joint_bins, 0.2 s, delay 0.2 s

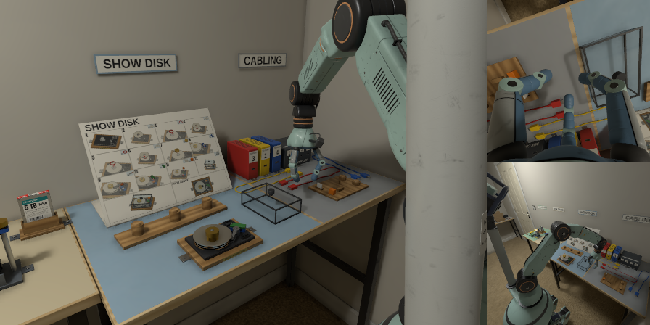R joints 25 32 85 7 64 -73, 454 -214 94, -13 9 -99, 71 70 -3, 46, tips 0 -38 147, 23 13 147, -25 14 147. Torso joints 212. Base. Camera -146 457 464, 75 -56 -35, -60 -80 0

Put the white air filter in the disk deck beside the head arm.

138 148 94 124 144 135 45 128 126 127 126 126 127 131 126 127 128 128 128 128
